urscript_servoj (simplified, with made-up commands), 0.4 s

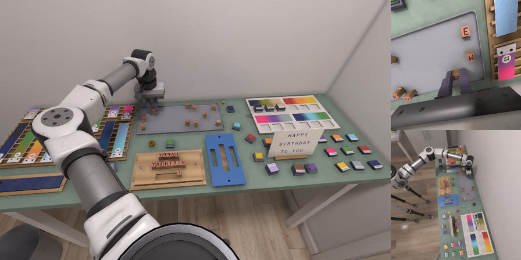R joints -37 95 96 70 84 85 -21, 874 28 43, 1 0 -100, 20 98 0, 16. Torso joints 581. Base. Head -13 48. Camera 247 -17 571, 65 -15 -74, -22 -98 0
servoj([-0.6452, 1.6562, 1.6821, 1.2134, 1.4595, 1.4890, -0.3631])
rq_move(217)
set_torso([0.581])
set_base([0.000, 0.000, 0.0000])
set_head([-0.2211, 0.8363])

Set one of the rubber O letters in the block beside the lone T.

servoj([-0.6913, 1.7013, 1.6502, 1.3035, 1.4294, 1.5264, -0.3348])
rq_move(234)
